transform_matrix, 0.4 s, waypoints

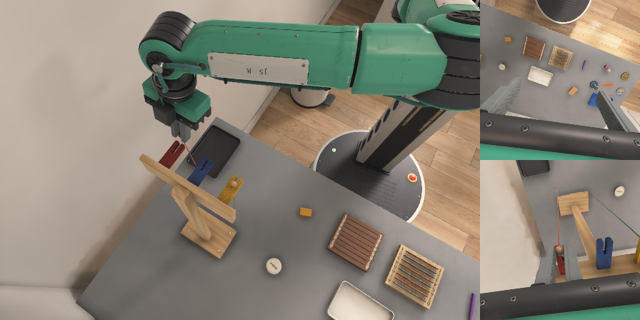R 539 -616 1275, 17 -3 -98, 17 98 0, 12. L 417 40 1463, 0 0 -100, 0 100 0, 110. Camera 770 -394 1836, -36 -15 -92, -38 93 -1
right matrix: -0.970 0.174 0.172 0.539 0.171 0.985 -0.028 -0.616 -0.175 0.003 -0.985 1.275; gripper: 0.012
left matrix: -1.000 0.001 -0.003 0.417 0.000 1.000 0.001 0.040 0.003 0.001 -1.000 1.463; gripper: 0.110

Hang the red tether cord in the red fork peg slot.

right matrix: -0.970 0.174 0.171 0.563 0.172 0.985 -0.027 -0.621 -0.173 0.003 -0.985 1.270; gripper: 0.000
left matrix: -1.000 0.000 -0.002 0.417 0.000 1.000 0.001 0.040 0.002 0.001 -1.000 1.463
